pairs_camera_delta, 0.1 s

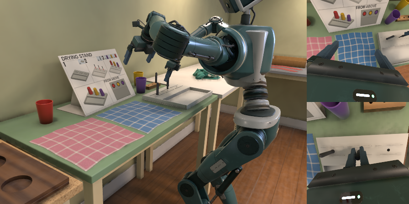R 80 -137 1514, -34 84 42, 39 -28 88, 13. L -69 -183 1109, -38 61 69, 80 -16 58, 110. Base. Camera 436, 3 -95 -31

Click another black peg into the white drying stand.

R: position x=+0 y=+6 z=+1 rotation rx=+0.0 ry=-0.1 rz=+0.0 grip=-13 | base forward=+0 left=+0 turn_left=+0.0
